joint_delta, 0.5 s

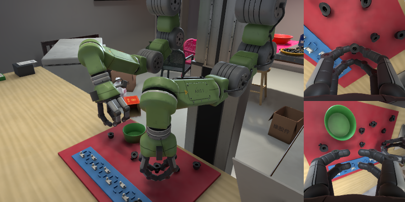R joints -6 -20 71 63 152 142 50, 464 -44 108, -2 44 -90, -2 90 44, 17, tips 18 -16 131, 18 16 131, -18 16 131, -18 -16 131. L joints -2 -17 78 42 57 -138 13, 484 164 55, -7 -8 -99, -74 67 0, 15, tips 18 15 146, 18 -16 147, -18 -6 143, -18 6 143. Torso joints 693. Base. Camera 808 474 508, -62 -64 -45, -72 70 0

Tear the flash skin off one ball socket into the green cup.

R500512469523495508496500t500500500i500500500m500500500r500500500 L472412576514665510918485t500489496i500518493m500504498r500496499 T504 B500500500
